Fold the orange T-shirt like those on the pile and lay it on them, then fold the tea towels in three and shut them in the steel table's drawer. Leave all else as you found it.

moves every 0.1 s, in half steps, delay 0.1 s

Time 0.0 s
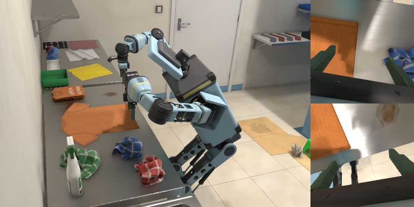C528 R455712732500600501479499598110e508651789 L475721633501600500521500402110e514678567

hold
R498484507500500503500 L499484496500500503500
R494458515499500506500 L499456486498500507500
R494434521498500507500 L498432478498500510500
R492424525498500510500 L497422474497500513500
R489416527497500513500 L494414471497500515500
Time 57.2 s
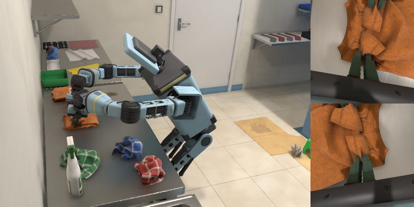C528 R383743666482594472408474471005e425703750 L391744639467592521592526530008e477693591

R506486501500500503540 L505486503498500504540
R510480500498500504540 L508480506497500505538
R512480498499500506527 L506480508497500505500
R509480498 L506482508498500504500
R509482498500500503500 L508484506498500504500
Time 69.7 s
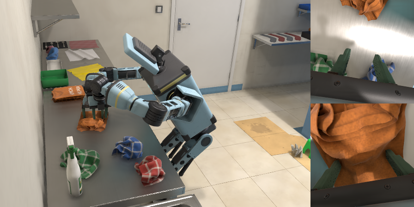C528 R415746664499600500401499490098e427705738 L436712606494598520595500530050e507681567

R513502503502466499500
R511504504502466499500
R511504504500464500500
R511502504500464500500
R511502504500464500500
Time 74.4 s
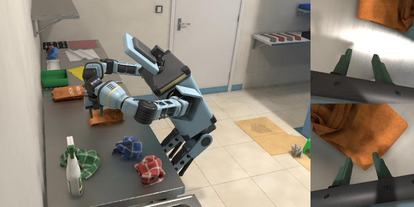C528 R417731674511599500454505411044e426692747 L428720622499597524595493530044e495683574

R484494508502534496500 L487514529503500500500
R484498508502534496500 L487516529503500497500
R484498508502534496500 L487514529503500497500e484496515
R484500508501534494500 L486514530e484498515
R487508506501532494500 L484520534502500499500
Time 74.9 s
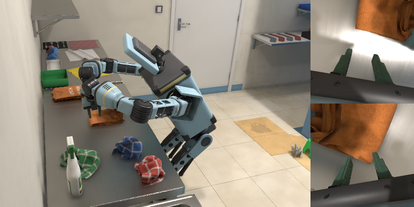C528 R412730677515599496426509433044e426692749 L424725631500596527595491530044e490684579

R490516503499530496500 L485530538502500496500
R491520502499528496500 L483532540502500496500
R491520502499528496500 L482530541
R491520502499530496500 L482532541500498497500
R490520500499530496500 L483532540500498497500
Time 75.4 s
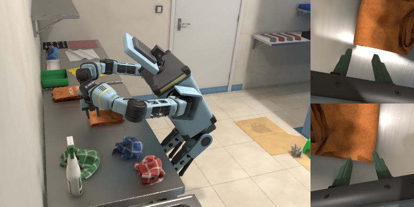C528 R410735677518598492413512453044e425696752 L420732641503596528595488530044e483687585

R492520499499528496500 L483532540502500496500
R493518501497526497500e499506514 L484528537
R496512501499516498500 L491518523
L496506508
hold
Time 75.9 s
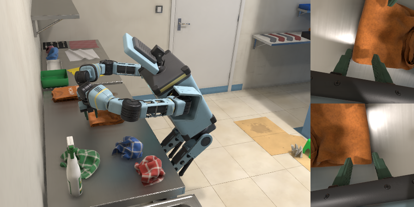C528 R408739677518597488406514469044e425698754 L416738648505596528594486530044e478690591

R499500498500500500500
hold
R500502500 L500502500
R501510502 L502510499
R500518500 L502522499
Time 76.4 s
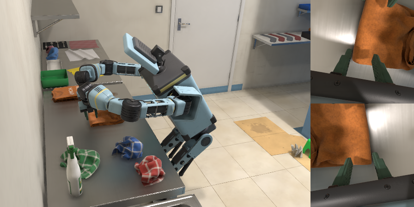C528 R408739677518597487406514469044e425698754 L416739648505596528594486530044e478691591

R500524500 L499526498
R500524500500502500500 L499528498
R498522501 L500526497
R500520500 L502524499503500500500
R500514500 L500514500
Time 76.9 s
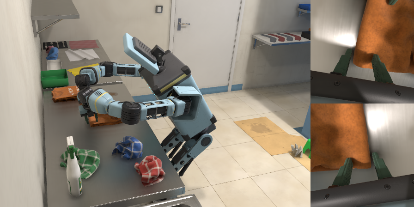C528 R408746677518597487406514470044e424702755 L417747648505595529594486530044e478695590

L500506500
hold
hold
R500502500
R500504500 L500504500
R500506500 L500506500
